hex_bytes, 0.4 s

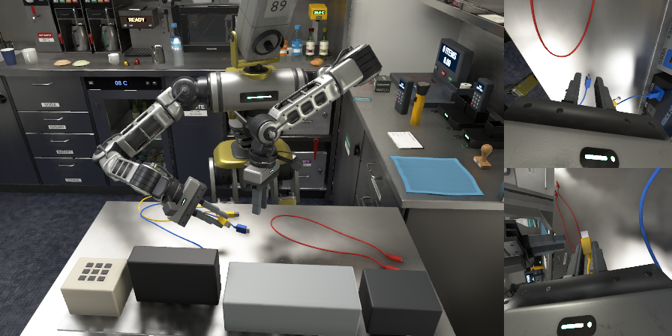R -87 603 753, 83 55 -4, -51 74 -44, 15. L 11 590 787, -7 99 -12, -46 -14 -88, 26. Base. Camera 676, -1 52 86, 100 1 0

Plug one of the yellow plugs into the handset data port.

8B7B504A734FA2F820FFF8197CB85B96D801743C43800800800
